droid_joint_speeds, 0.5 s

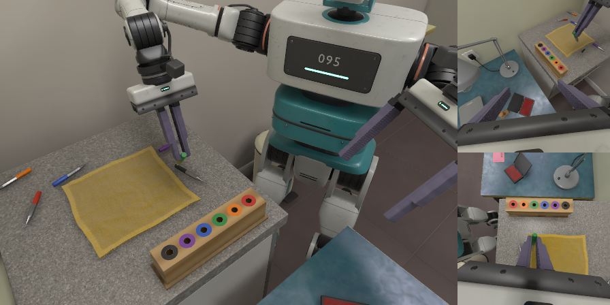R joints 123 65 -109 116 -67 77 -11, 421 -225 1033, 13 29 -95, 87 -50 -3, 12. L joints 136 67 -106 129 -70 64 -164, 410 152 1125, 42 -45 -79, -74 -68 0, 128. Torso joints 348. Base. Camera 834 122 1517, -65 -35 -68, -48 88 0

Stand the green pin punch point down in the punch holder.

[-0.24, 0.01, 0.11, 0.10, -0.01, -0.80, -0.06, 1.00, 0.00, 0.00, 0.00, 0.00, 0.00, 0.00, 0.00, 0.00, -0.001, 0.000, 0.000, 0.000]
